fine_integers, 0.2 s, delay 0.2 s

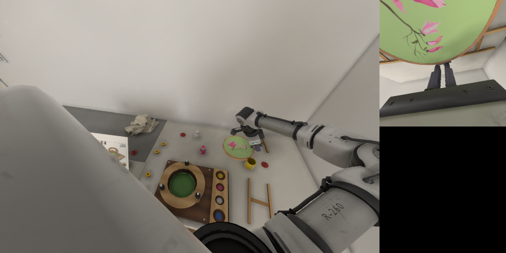R 776 20 119, 24 -46 -86, 89 46 0, 11. Base. Camera 236 51 648, 58 45 -68, 61 -79 0
77637,1973,11911,13814,22611,-3807,1097,0,0,0

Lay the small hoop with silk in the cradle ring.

69090,5293,13149,13958,22634,-3802,0,-24,-3,0
